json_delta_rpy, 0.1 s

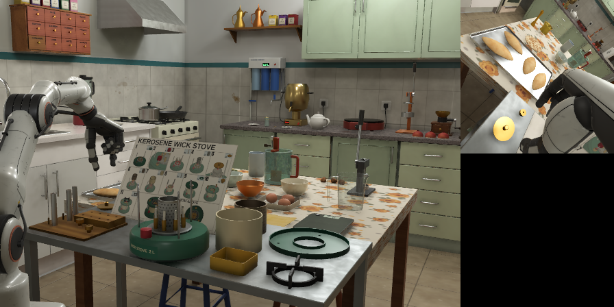R 851 25 173, -4 -11 -99, 94 -33 0, 47, tips 21 19 177, 22 113 178, 9 61 105, -14 57 94, -30 55 85. Base. Camera -844 -562 483, 99 8 -15, 8 -100 1

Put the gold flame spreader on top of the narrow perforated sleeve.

{"arm": {"position": {"x": 0.7, "y": 0.5, "z": -22.8}}}
